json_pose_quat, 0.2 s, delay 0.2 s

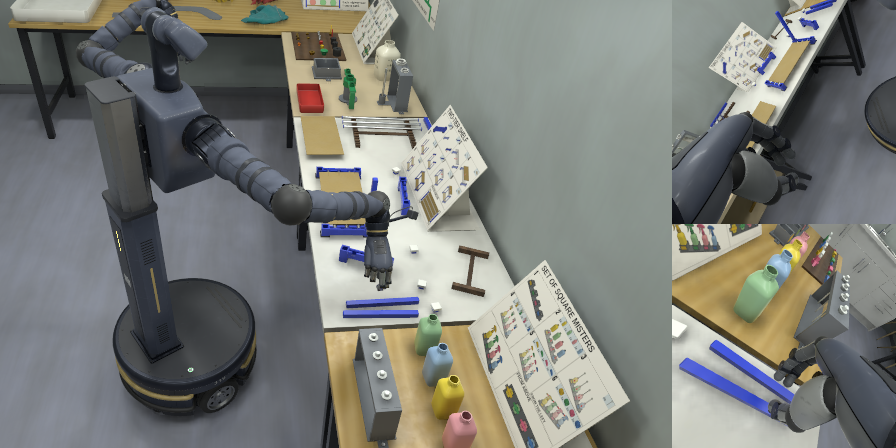R 327 -649 105, 4 3 -100, -53 -84 -5, 23, tips 15 28 124, 23 66 125, 7 66 125, -10 40 66, -21 39 59. L 330 470 338, 1 0 -100, -42 91 0, 15, tips 15 -32 125, 24 -62 125, 6 -62 125, -10 -40 66, -21 -40 59. Base. Camera -547 -1384 1222, 53 57 -63, 77 -63 8
{"right": {"position": [0.327, -0.649, 0.105], "rotation": [0.019, -0.960, 0.279, -0.016], "gripper": 0.023, "thumb": [0.015, 0.028, 0.124], "index": [0.023, 0.066, 0.125], "middle": [0.007, 0.066, 0.125], "ring": [-0.010, 0.040, 0.066], "little": [-0.021, 0.039, 0.059]}, "left": {"position": [0.330, 0.470, 0.338], "rotation": [0.004, -0.217, 0.976, 0.000], "gripper": 0.015, "thumb": [0.015, -0.032, 0.125], "index": [0.024, -0.062, 0.125], "middle": [0.006, -0.062, 0.125], "ring": [-0.010, -0.040, 0.066], "little": [-0.021, -0.040, 0.059]}, "base": [0.000, 0.000, 0.000]}

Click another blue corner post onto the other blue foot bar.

{"right": {"position": [0.295, -0.673, 0.071], "rotation": [0.002, -0.953, 0.303, 0.000], "gripper": 0.022, "thumb": [0.015, 0.028, 0.125]}, "left": {"middle": [0.006, -0.061, 0.125], "little": [-0.022, -0.040, 0.059]}}
